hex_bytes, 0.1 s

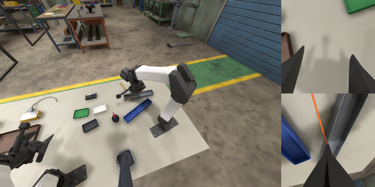R -50 553 457, 11 92 37, -64 -22 74, 0. L -506 522 169, -19 71 68, 92 38 -14, 75. Camera 642, 0 76 65, 100 0 0

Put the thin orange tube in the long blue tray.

8527197D88087F57DAFFF800800800800800800000
